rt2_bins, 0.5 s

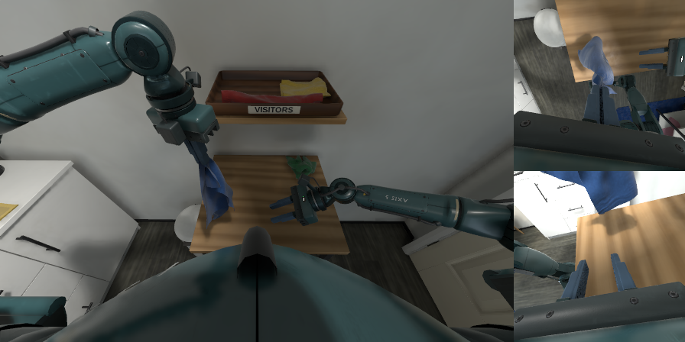R 371 -56 106, -2 84 -54, 100 3 0, 37. L 383 122 333, 3 -9 -100, -36 -93 7, 2. Base. Head 0 48. Camera 108 0 596, 67 0 -74, 0 -100 0

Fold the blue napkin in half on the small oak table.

0 129 126 129 140 129 122 170 127 124 135 130 130 147 248 128 128 128 128 128
